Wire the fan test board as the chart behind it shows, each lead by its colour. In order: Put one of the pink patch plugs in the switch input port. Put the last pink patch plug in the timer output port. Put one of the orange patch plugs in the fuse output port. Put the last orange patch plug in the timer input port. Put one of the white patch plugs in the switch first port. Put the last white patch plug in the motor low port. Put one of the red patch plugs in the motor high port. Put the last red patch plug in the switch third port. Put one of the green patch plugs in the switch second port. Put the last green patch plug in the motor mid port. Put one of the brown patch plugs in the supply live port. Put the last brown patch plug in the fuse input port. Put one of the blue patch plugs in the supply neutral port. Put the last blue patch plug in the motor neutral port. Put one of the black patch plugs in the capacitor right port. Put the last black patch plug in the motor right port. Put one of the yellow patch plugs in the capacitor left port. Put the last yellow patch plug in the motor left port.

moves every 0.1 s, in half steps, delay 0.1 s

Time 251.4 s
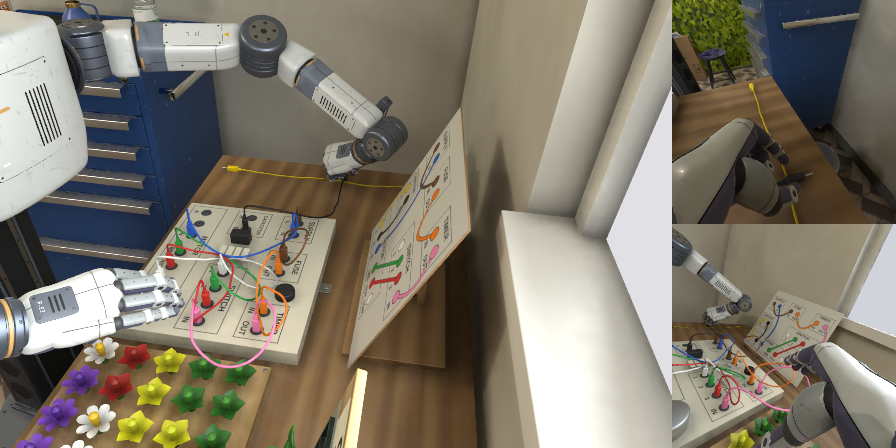C537 R437619363523583552583456534096t515488623i521606624m504606625r487607622l472604602e331617314 L508658517511585552598501478014t515474624i515433626m506457574r490460566l478461560e463585518

L502516501
L501510503t500495500i500506500
L502506501
L500506500t500495500i500506500
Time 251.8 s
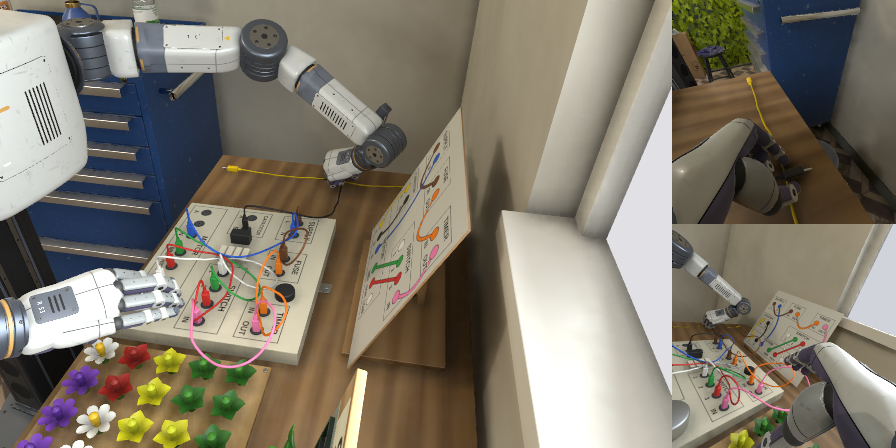C537 R437619363523583552583456534096t515488623i521606624m504606625r487607622l472604602e331616314 L508661517512584552598500478010t515471624i515436626m506457574r490460566l478461560e463587516

Lt500496500i501507500
L500502500t500496500i501506500
Lt500496500i501507500
Lt500497499i501505498
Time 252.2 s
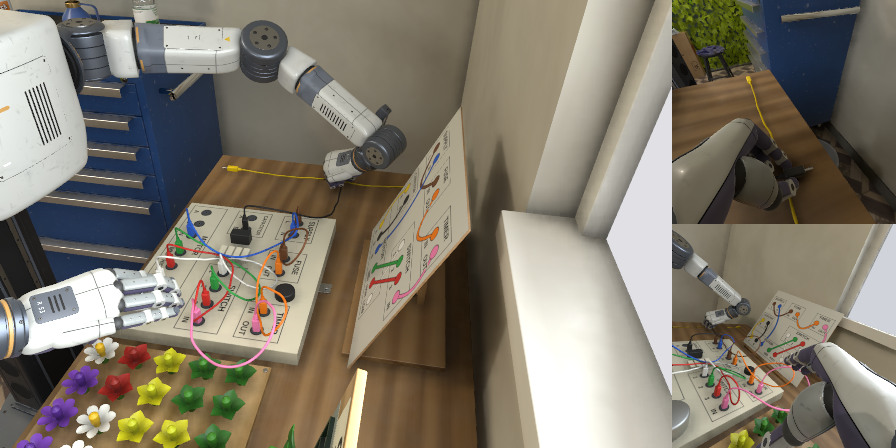C537 R437619363523583552583456534096t515488623i521606624m504606625r487607622l472604602e331617315 L508662517512584552598500478002t515467625i516442626m506457574r490460566l478461560e464587516

Lt501488497i502514495m500500498r500500498l501500498
Lt502480493i504521491m500500497r500500497
Lt502477492i504523491m500500497r500500497l501500497
L500496500t503470487i506530485m500500497r500500497
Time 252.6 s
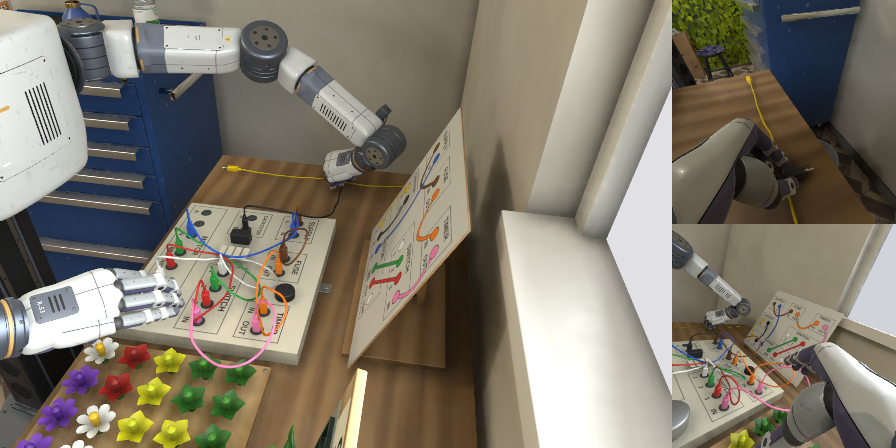C537 R437619363523583552583456534096t515488623i521606624m504606625r487607622l472604602e331617315 L508662517512584552598500478000t515466625i516445626m506457572r490460564l479461558e464587516

L498492499497500501500t504468486i507532484m500500497r500500497l501500497
L497476496492500502500i506532483m500500497r500500497
L496456491482500504500m500500497r500500497l500500498
L489432482472500505500m500500497r500499497l500500498
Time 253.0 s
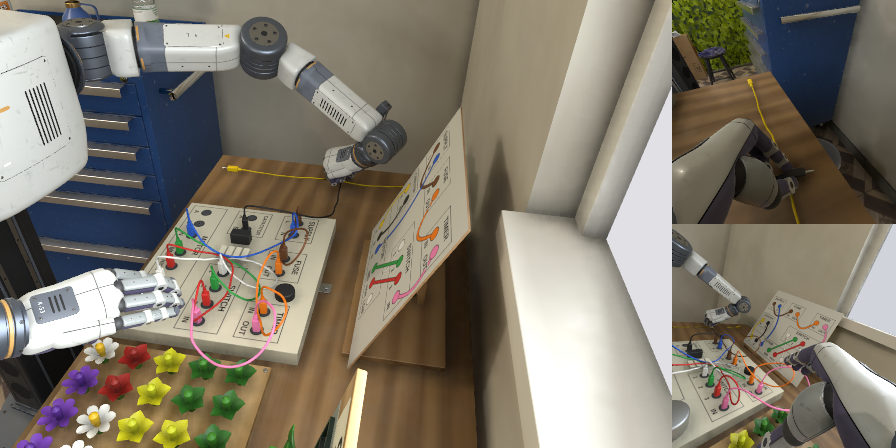C537 R437619363523583552583456534096t515488623i521606624m504606625r487607622l472604602e331617314 L508659516511586549598500478000t515466625i516445626m506457568r490460560l480461555e463586518

L477414476460500505500e477444565
L460404469450498507500t505468485i506532483m500500497r500499498l500499498e468440578
L443398463442496506500
L429402458438494504500
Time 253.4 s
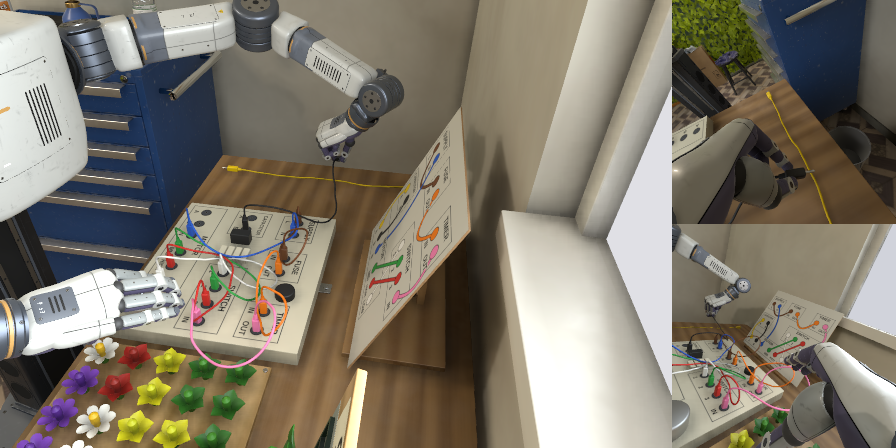C537 R437619363523583552583456534096t515488623i521606624m504606625r487607622l472604602e331617314 L502642510508597522598497479000t514465624i516445626m506457564r490459558l479460552e459575530

L418412454438492504500m500499499r499499499l500499499
L411430450440490505500
L403446444442488504500
L397464438445484504500t505469486m500499499r500498499l500499499e428516579
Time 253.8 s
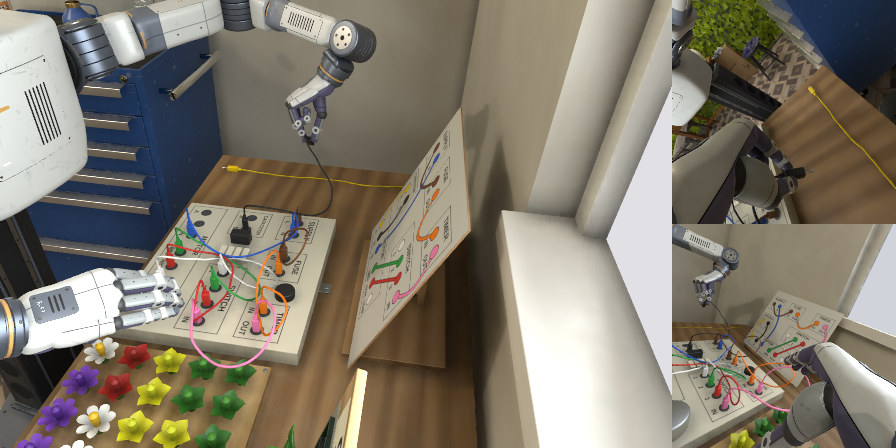C537 R437619363523583552583456534096t515488623i521606624m504606625r487607622l472604602e331617315 L485625499506598480599491487000t515465624i516445626m506456563r490458557l478459551e447572550

L390476434445482504500e429520570
L387482432449482506500e428524563
L387484432450484507500e427526557
L386488429455484507500
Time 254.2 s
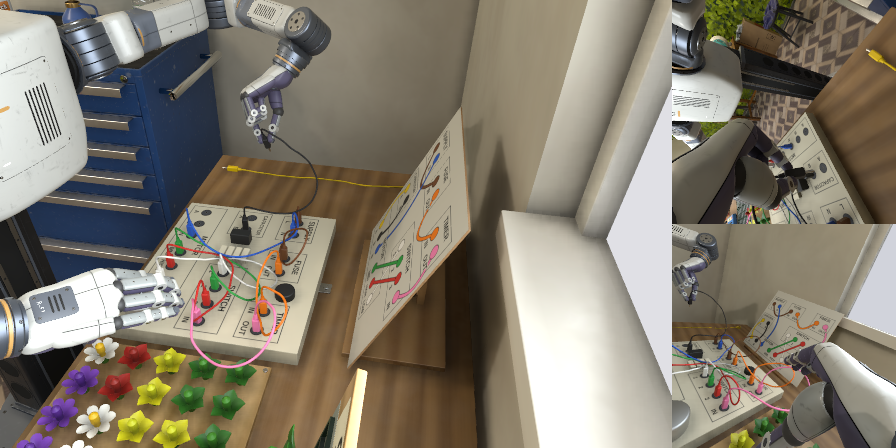C537 R437619363523583552583456534096t515488623i521606624m504606625r487607622l472604602e331617314 L463619484508585448600491501000t515465624i516445626m506455562r490457556l478458551e433575565

L386490429459484507500
L391498432466484508500
L405512440471486507500
L424534451478490506500
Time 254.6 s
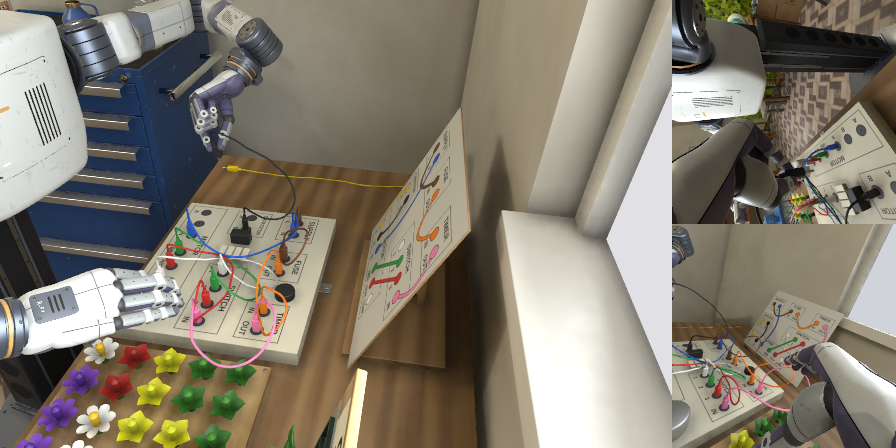C537 R437619363523583552583456534096t515488623i521606624m504606625r487607622l472604602e331617314 L440617469512569429599497514000t515465624i516445626m506455562r490457556l478458550e420580573

L450558467486494504500
L472580480492496502500
L489592491
L498592499
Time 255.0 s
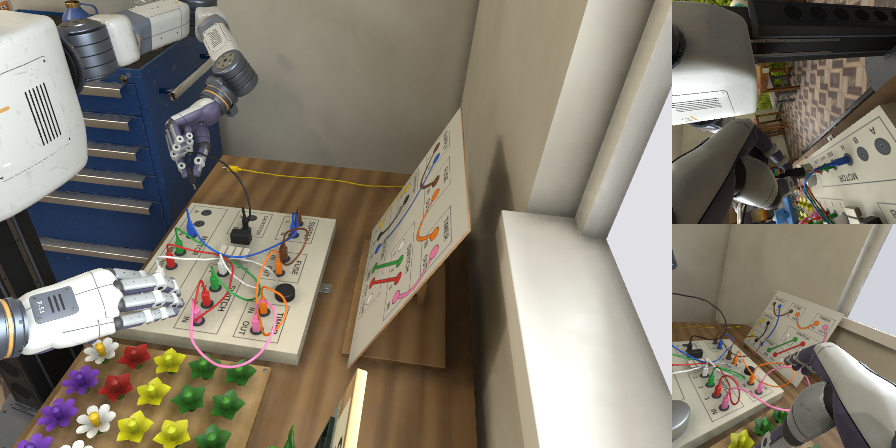C537 R437619363523583552583456534096t515488623i521606624m504606625r487607622l472604602e331617314 L431630463514562423598500518000t515465624i516445626m506455562r490457556l478458550e417583575

L500580500t506469486
L500558500
L499536502
L499520502
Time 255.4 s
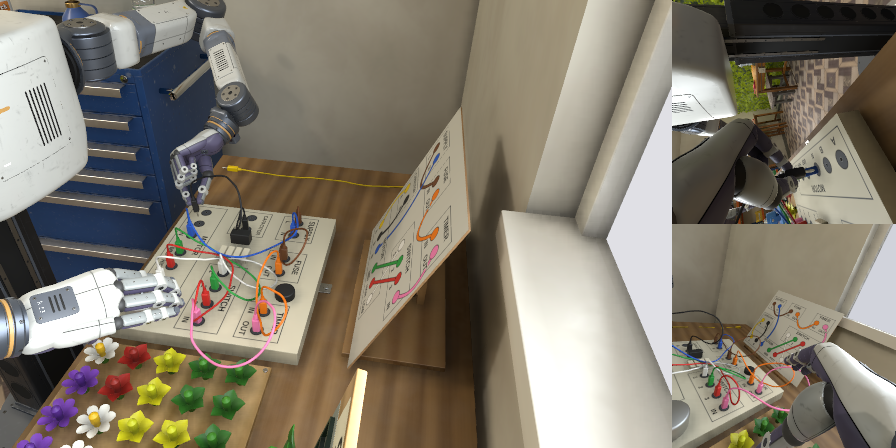C537 R437619363523583552583456534096t515488623i521606624m504606625r487607622l472604602e331617314 L431644463514562423598500518000t515465624i516445626m506455562r490457556l478458550e421585573

hold
hold
hold
hold
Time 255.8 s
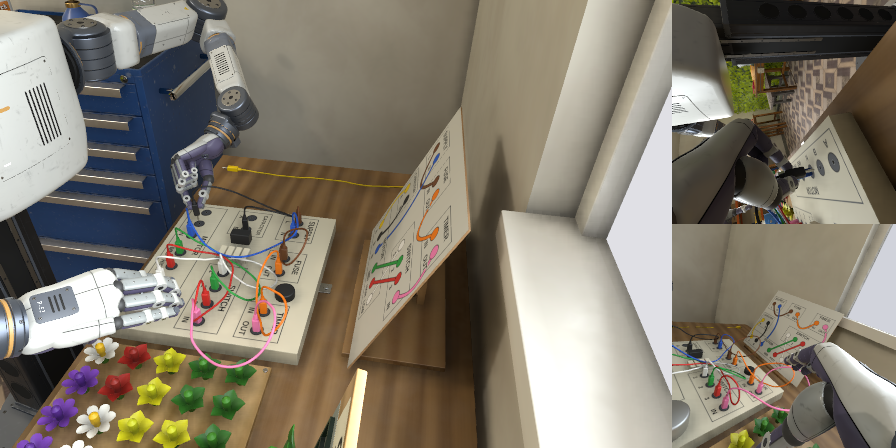C537 R437619363523583552583456534096t515488623i521606624m504606625r487607622l472604602e331617314 L431646463514562423598500518000t515465624i516445626m506455562r490457556l478458550e421585572

hold
hold
hold
hold
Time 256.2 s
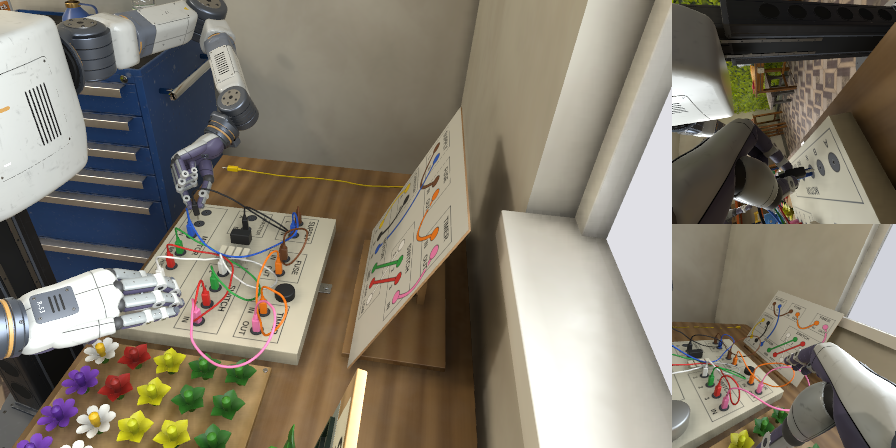C537 R437619363523583552583456534096t515488623i521606624m504606625r487607622l472604602e331617314 L431646463514562423598500518000t515465624i516445626m506455562r490457556l478458550e421585572

hold
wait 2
L503504499501500507500
L505508498499500513500
L505512498e519498490
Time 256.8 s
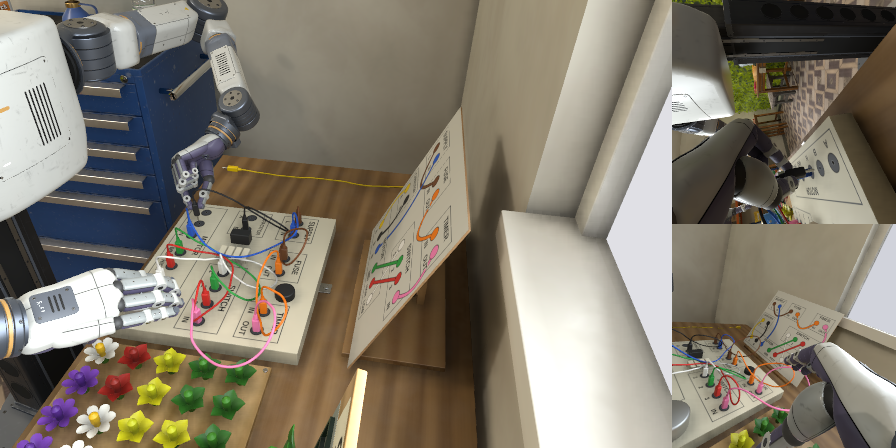C537 R437619363523583552583456534096t515488623i521606624m504606625r487607622l472604602e331617314 L431646463512563423598503518000t515465624i516445626m506455562r490457556l478458550e422585572

L503512499500502504500
L500510500
L499510502
hold
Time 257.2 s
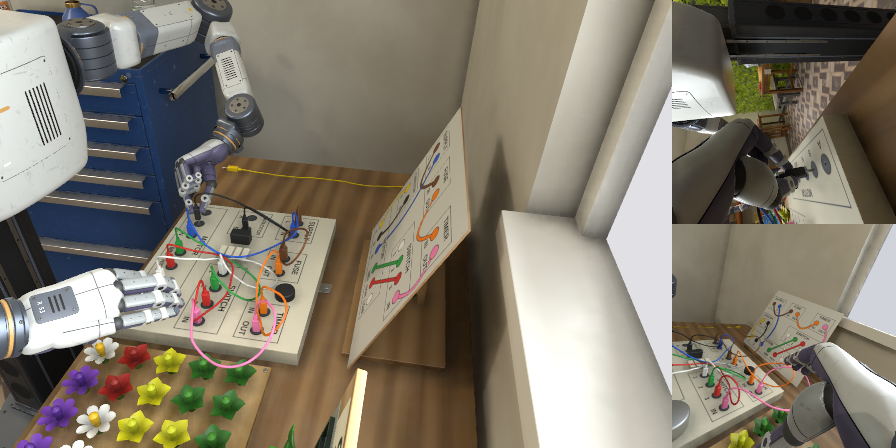C537 R437619363523583552583456534096t515488623i521606624m504606625r487607622l472604602e331617314 L432649463510563423598507518000t515465624i516445626m506455562r490457556l478458550e424585570

hold
hold
L501506498
L503510499500500504500
L502512501500500509500
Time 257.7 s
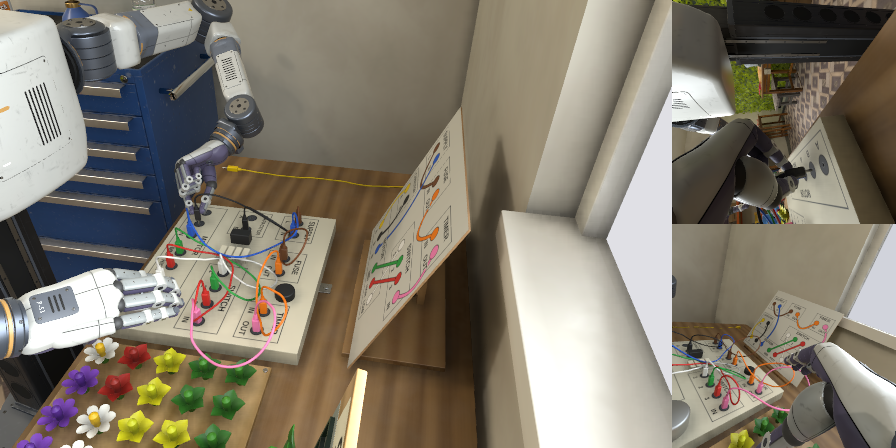C537 R437619363523583552583456534096t515488623i521606624m504606625r487607622l472604602e331617314 L432649463510563423598506518000t515465624i516445626m506455562r490457556l478458550e425585570

L503512502498500515500
L504512500497500517500
L504512500497500517500
L503512499499498511500
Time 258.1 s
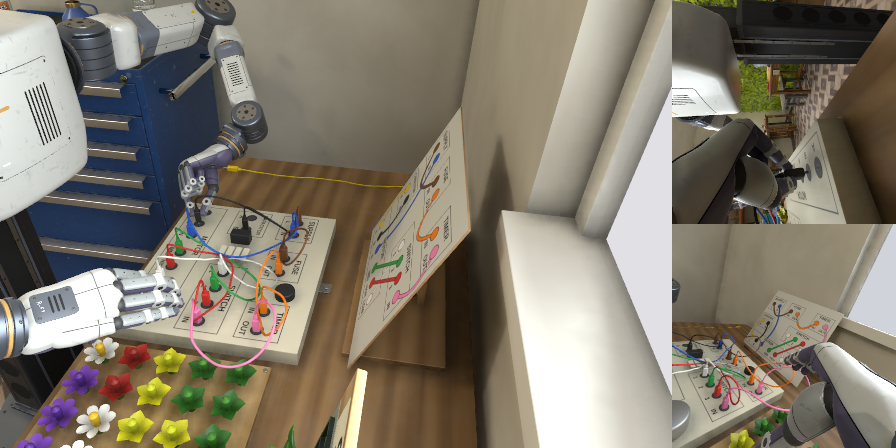C537 R437619363523583552583456534096t515488623i521606624m504606625r487607622l472604602e331617314 L432651463504563422597515517000t513465624i516445626m506455562r490457556l478458550e427586569

hold
Lt510470487i507533482
hold
hold
L501504498500500500500t505484495i503518493
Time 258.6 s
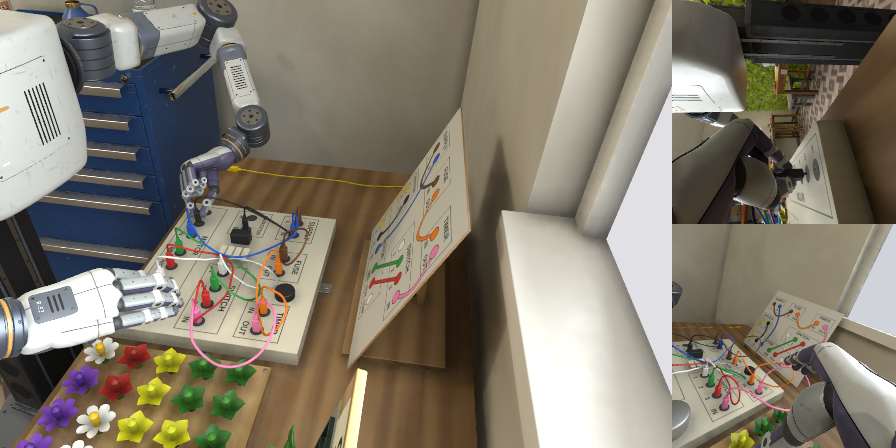C537 R437619363523583552583456534096t515488623i521606624m504606625r487607622l472604602e331617314 L432651463501562422596520518000t512464624i516445626m506455562r490457556l478458550e428587568

L501498498t499500500i500500501
L501494498504502500500t500502500i500498500
L502488497507502499500t500504499i500497499
L503482495510502499500t501506499i499492498m500501503r500501502l500501501
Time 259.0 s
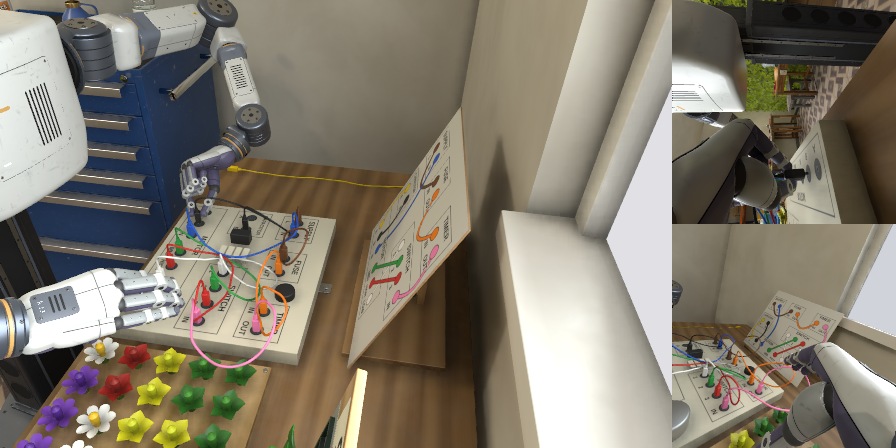C537 R437619363523583552583456534096t515488623i521606624m504606625r487607622l472604602e331617314 L432650463501563423596520517003t512467624i516443627m506455562r490457556l478458550e428586568

L503480495510500499500t502499500i500498499m500501505
L502486497507500499500t502497501i500499500l500501501
L501492498504502500500t501495501i500503500m500501505r500503504l501501505
L500498500503502499500t501496500m500500505r500503504l501501504
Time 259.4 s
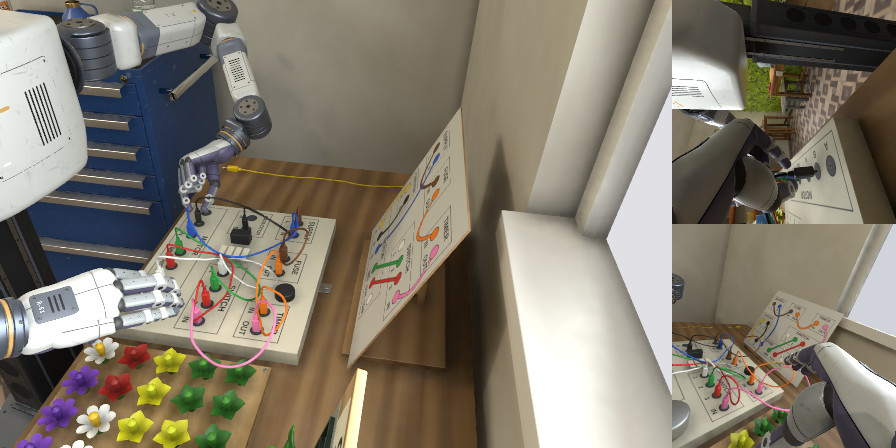C537 R437619363523583552583456534096t515488623i521606624m504606625r487607622l472604602e331617314 L432647462501568426597518518005t514467624i516440626m507456567r490458558l478460552e428585568

L500502500t501494500i500507500m500500507r500501508l501501507
L500504500t501495500i501506500
Lt501495500i501507499
L502504501t501496499i501507498r500500501
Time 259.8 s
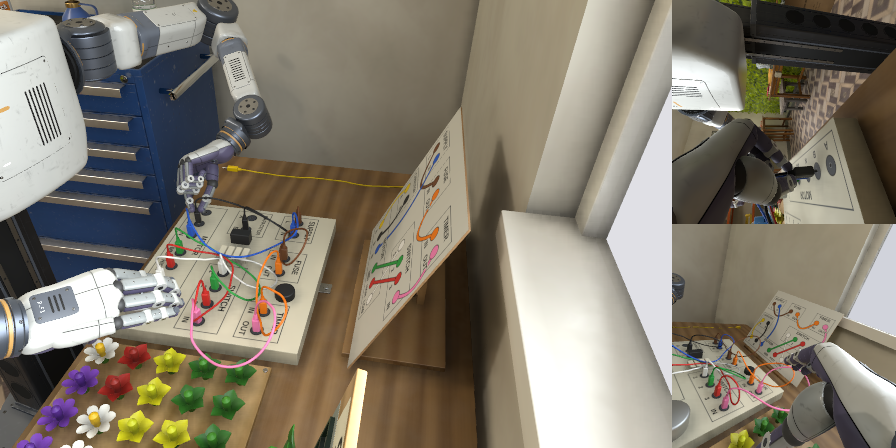C537 R437619363523583552583456534096t515488623i521606624m504606625r487607622l472604602e331617314 L432647462501568427597518517000t514463625i516444627m507456574r490460566l479461559e429585568

L502506501t502488496i502515495m500500498r500500498l500500498
L502508501t503480492i504522491m500500497r500500497
L502510501t504479492i505524490m500500497r500500497l501500497
L503512502m500500497r500500497l501499497
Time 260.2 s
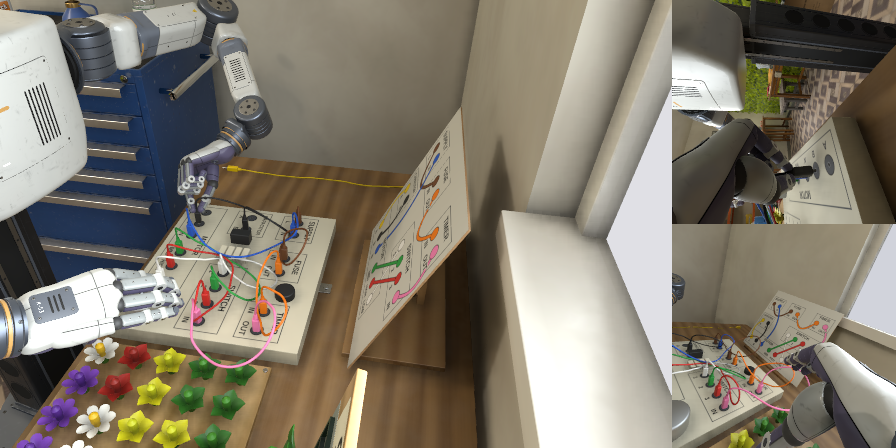C537 R437619363523583552583456534096t515488623i521606624m504606625r487607622l472604602e331617314 L433648462501568427597518517000t513461624i516445626m507456572r490460564l479461558e429585568

L505514503m500500497r500500497
L507516504m500500497r500500497l500500498
L507516504m500500497r500500497l500500498
L508516502
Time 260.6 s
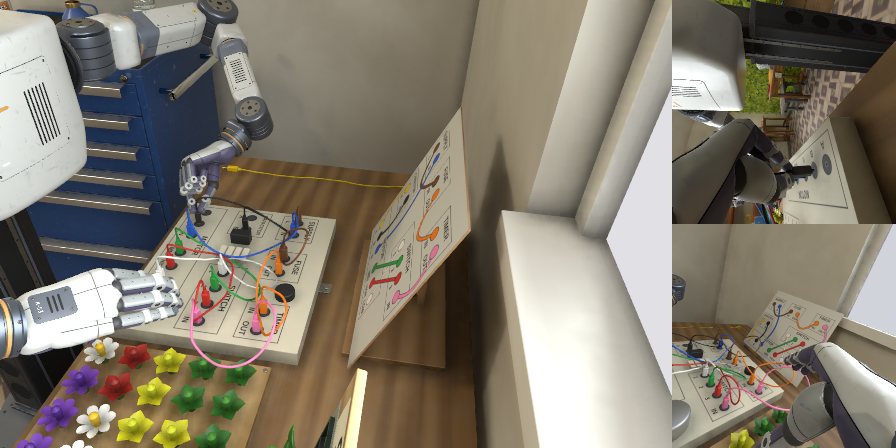C537 R437619363523583552583456534096t515488623i521606624m504606625r487607622l472604602e331617314 L433648463500568427597518517000t513460624i516444627m507456569r490460560l479460555e429585567

L507514499m500500497r500499497l500499498
hold
L505512498i505526489m500500497l500499498
L504512497r499499499
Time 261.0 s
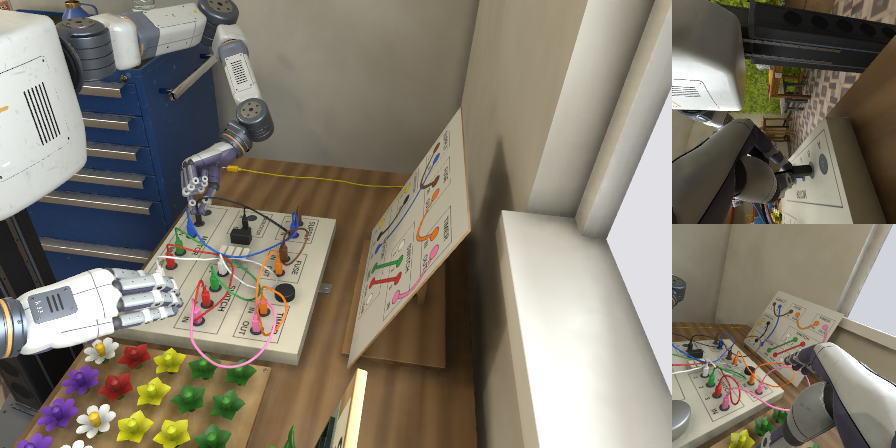C537 R437619363523583552583456534096t515488623i521606624m504606625r487607622l472604602e331617315 L433649463500568427597518517000t513459624i516444627m507456565r490459557l479459552e429586567

hold
L503512499m500499499r500499499l500499499
hold
hold
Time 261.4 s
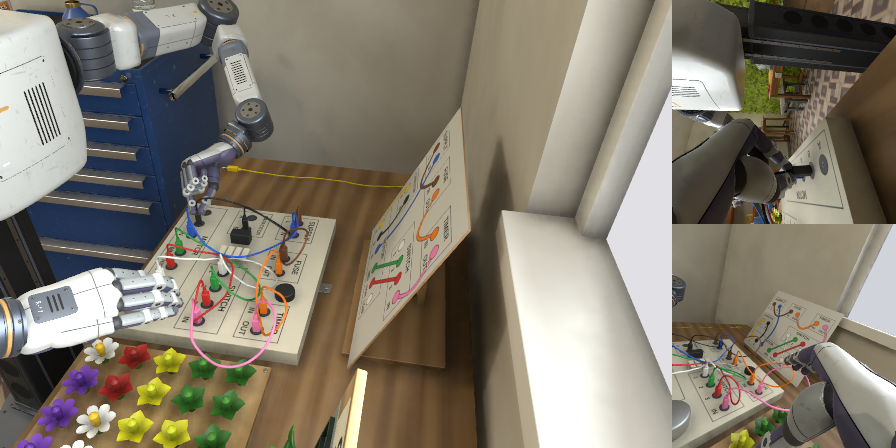C537 R437619363523583552583456534096t515488623i521606624m504606625r487607622l472604602e331617315 L433649463500568427597518517000t513459624i516444627m507456563r490458556l478458551e429586567

hold
Lt504484494i504523491l500500501
L503508499t503495497i502511495m500501504r500501504l501502504
L503504499t503507500i500497498m500500506r500502508l501502506
L502498501502500501500t502505501i500497499m500502507l501502506
L503484504504500500500t502514501i499489499m500500503l500501504
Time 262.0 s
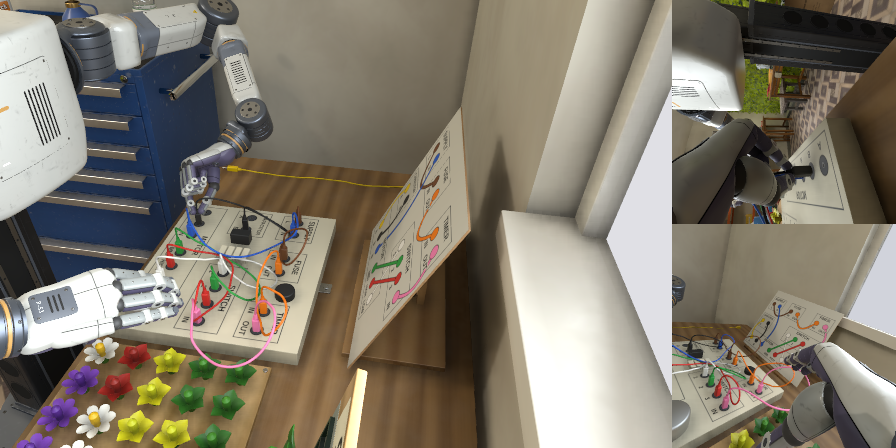C537 R437619363523583552583456534096t515488623i521606624m504606625r487607622l472604602e331617314 L433649463500568427597518517000t513461623i516443626m507456567r490459560l479460554e429586567

L500468509509502500500t501512500i499489499m500500502r500500502l500501503
L498450512519502499500t500507500i499493500m500500502r500500502l500500502
L499440513530500500500
L506434515540494502500i500501500m499500502
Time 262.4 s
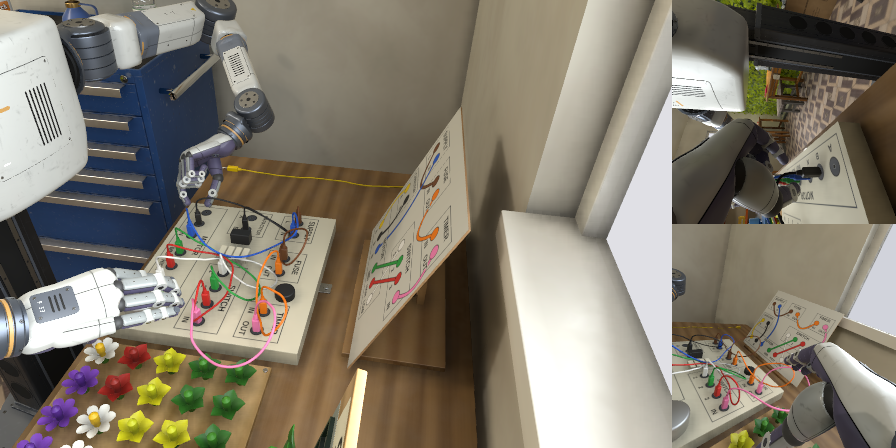C537 R437619363523583552583456534096t515488623i521606624m504606625r487607622l472604602e331617314 L433644465500573432597517518015t515474624i515432625m507456571r490460565l479461559e427584569

L515436515548486504500m499500502
L528442516549470507500i500501500
L542454519545452509500
L560466524533434511500
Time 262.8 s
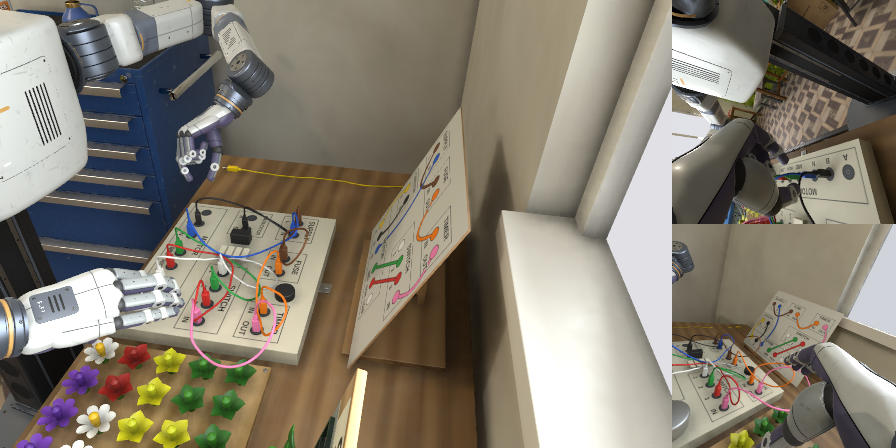C537 R437619363523583552583456534096t515488623i521606624m504606625r487607622l472604602e331617314 L436631469503590457594511532014t515474624i515432625m506457573r490460566l479461560e429579568

L571478528521422512500
L578482532515416513500
L578484532513414514500
L576488536512414516500
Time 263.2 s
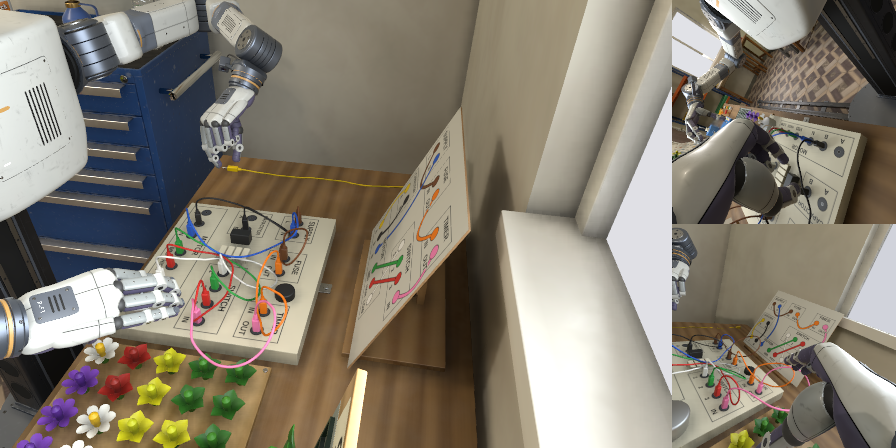C537 R437619363523583552583456534096t515488623i521606624m504606625r487607622l472604602e331617314 L450626475511597479565509576014t515474624i515432625m506457573r490460566l479461560e423579571

L576492540509414517500
L576494545506414517500
L576498549504414518500
L575500551501414519500
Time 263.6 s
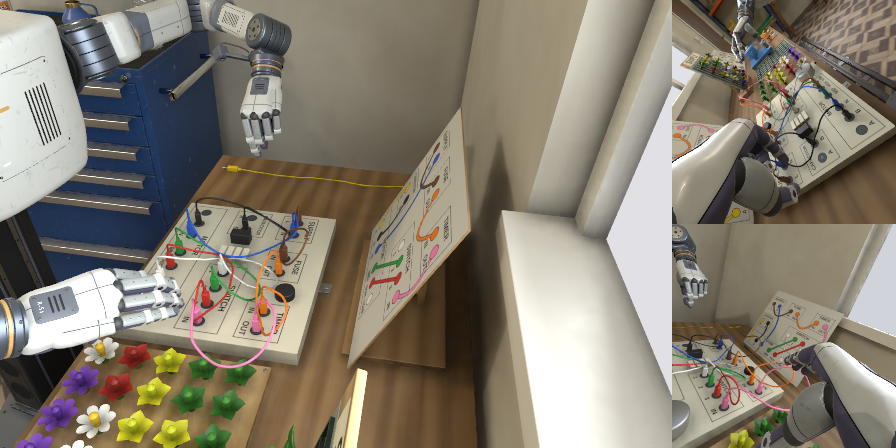C537 R437619363523583552583456534096t515488623i521606624m504606625r487607622l472604602e331617314 L466624483508599492509507599014t515474624i515432625m506457573r490460566l479461560e417581575

L572500552499414518500
L574500553496412516500
L574500553493414517500
L572504552489414515500
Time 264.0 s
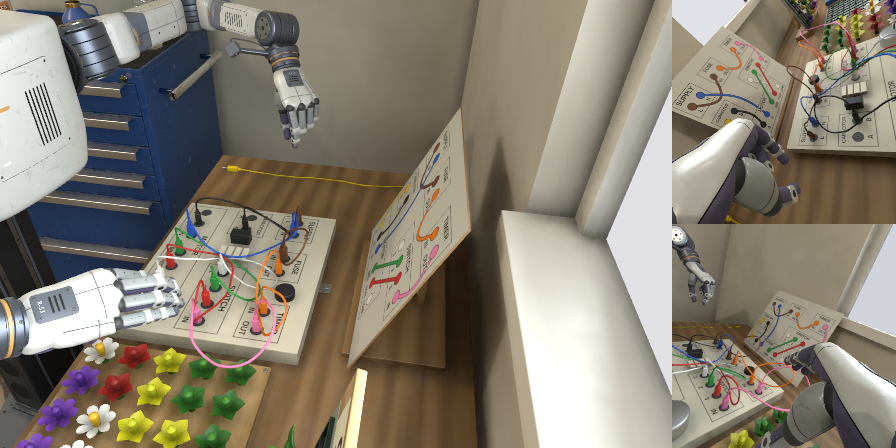C537 R437619363523583552583456534096t515488623i521606624m504606625r487607622l472604602e331617314 L480624494499600493450505586014t515474624i515432625m506457573r490460566l479461560e413582576

L574510548488412514500
L574516539485412510500
L575524533484414507500
L574532523484416505500
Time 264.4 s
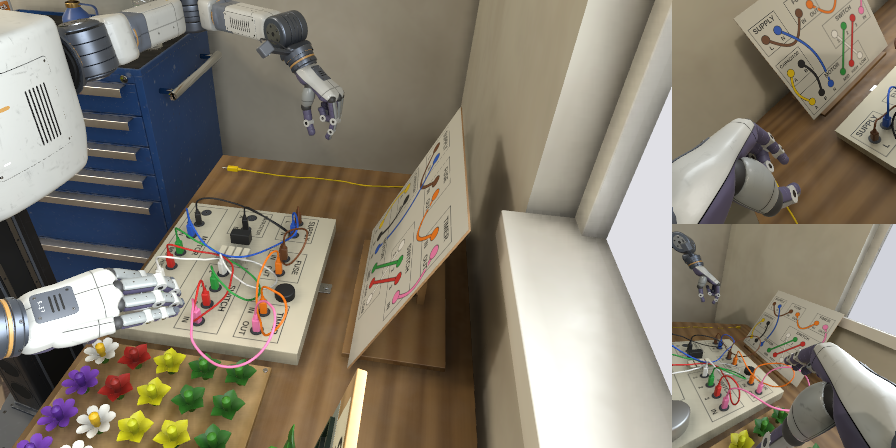C537 R437619363523583552583456534096t515488623i521606624m504606625r487607622l472604602e331617314 L496625504496598482409503541014t515474624i515432625m506457573r490460566l479461560e413582576

Re500500500 L575538517483414502500e544488479
L576540515482414499500
L578536516483412497500
L573542513484414496500
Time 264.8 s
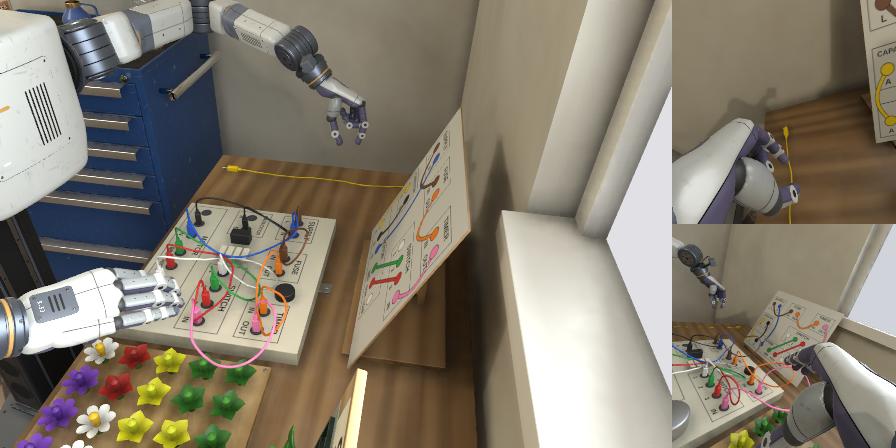C537 R437619363523583552583456534096t515488623i521606624m504606625r487607622l472604602e331616314 L512632508508595471402503482014t515474624i515432625m506457573r490460566l479461560e421580572

L575542510484414491500
L575544510485414489500
L571544508488418489500
L563548503489430487500e576512426
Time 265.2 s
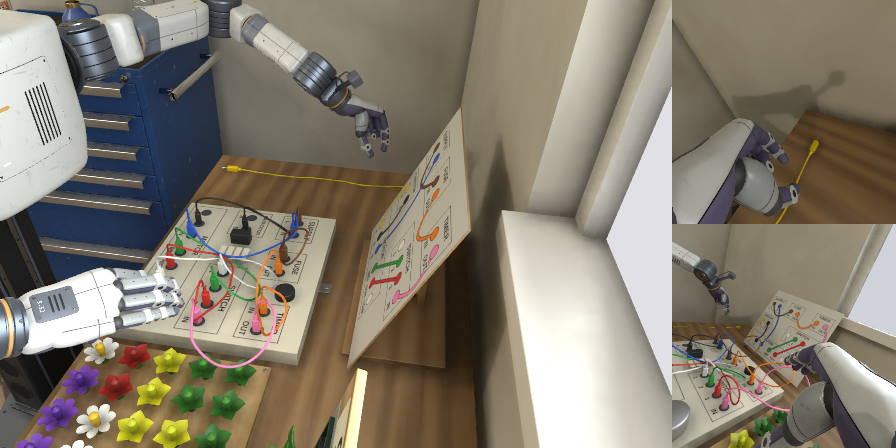C537 R437619363523583552583456534096t515488623i521606624m504606625r487607622l472604602e331616314 L528640511530591471430501429014t515474624i515432625m506457573r490460566l479461560e436580562

L553552500492444486500e566514431
L539552499494464490500
L526548499496480491500
L514538499
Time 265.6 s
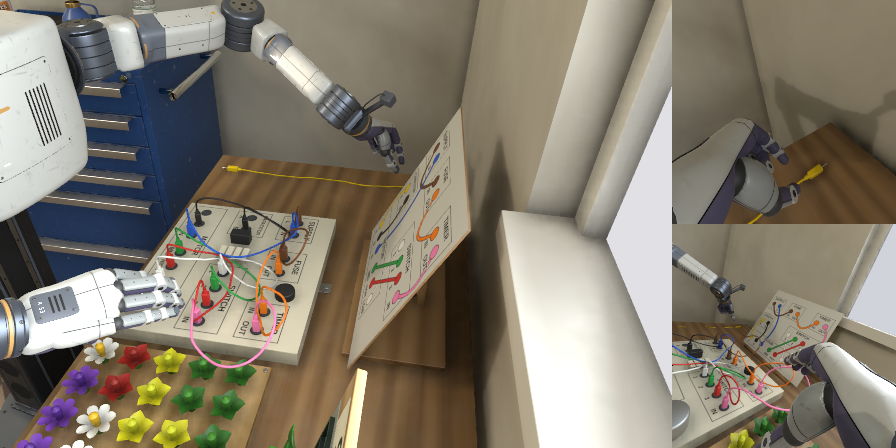C537 R437619363523583552583456534096t515488623i521606624m504606625r487607622l472604602e331617314 L540650511548586481463500407014t515474624i515432625m506457573r490460566l479461560e449583549

L508526498499498497500
hold
hold
hold
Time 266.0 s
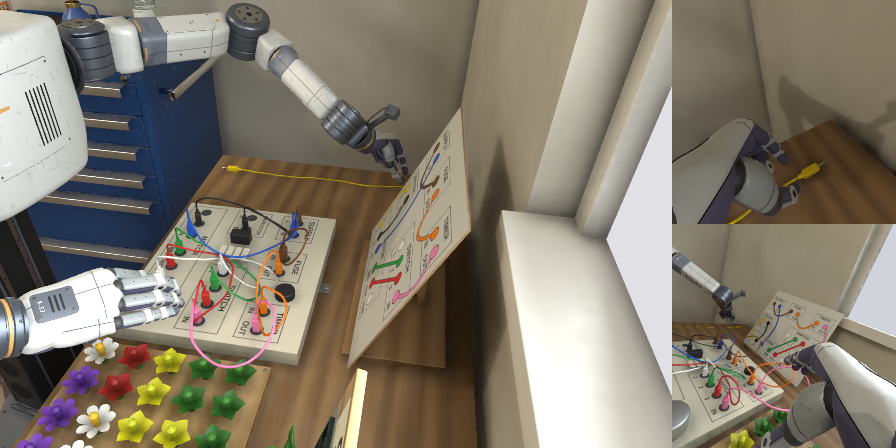C537 R437619363523583552583456534096t515488623i521606624m504606625r487607622l472604602e331617314 L542656511551584482466500406014t515474624i515432625m506457573r490460566l479461560e451586546

hold
hold
L505506498498494495500
L514510496497488489500
L523518492495480481500
